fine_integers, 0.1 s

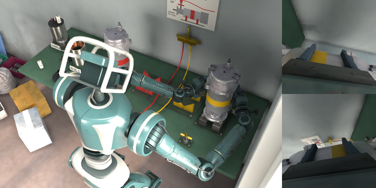R 595 -371 230, 79 61 0, 0 0 -100, 82. L 589 -255 229, 87 -50 0, 0 -1 100, 82. Base. Camera -449 -602 1328, 52 42 -75, 58 -81 -6
59477,-37079,22983,-14453,7168,-7155,8200,58917,-25494,22929,14198,8127,8236,8196,0,0,0

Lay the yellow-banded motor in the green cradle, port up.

59347,-35982,23069,-14491,7200,-7129,8200,58814,-26767,22971,14215,8051,8162,8200,-10,4,-1
